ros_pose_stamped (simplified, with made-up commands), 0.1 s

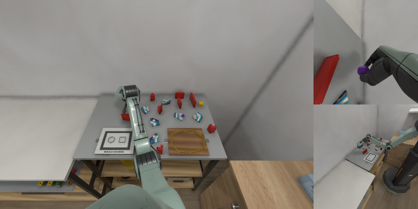R 288 730 106, 45 28 -85, -42 90 7, 12, tips 20 35 148, 20 79 150, 8 54 76, -13 51 68. Base. Head 56 45. Camera 76 68 728, 40 58 -71, 83 -56 0
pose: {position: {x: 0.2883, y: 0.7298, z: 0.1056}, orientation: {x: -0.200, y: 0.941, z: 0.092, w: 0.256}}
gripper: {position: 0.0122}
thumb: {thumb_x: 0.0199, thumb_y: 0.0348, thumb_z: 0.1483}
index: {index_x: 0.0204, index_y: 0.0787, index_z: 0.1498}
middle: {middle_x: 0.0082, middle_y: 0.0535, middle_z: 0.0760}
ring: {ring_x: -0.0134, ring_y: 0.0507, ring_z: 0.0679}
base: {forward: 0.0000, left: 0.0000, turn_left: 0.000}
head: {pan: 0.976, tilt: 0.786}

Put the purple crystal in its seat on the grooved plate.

pose: {position: {x: 0.2493, y: 0.6977, z: 0.1053}, orientation: {x: -0.247, y: 0.931, z: 0.111, w: 0.245}}
gripper: {position: 0.0000}
thumb: {thumb_x: 0.0207, thumb_y: 0.0458, thumb_z: 0.1458}
index: {index_x: 0.0216, index_y: 0.0675, index_z: 0.1470}
middle: {middle_x: 0.0082, middle_y: 0.0533, middle_z: 0.0761}
ring: {ring_x: -0.0142, ring_y: 0.0522, ring_z: 0.0675}
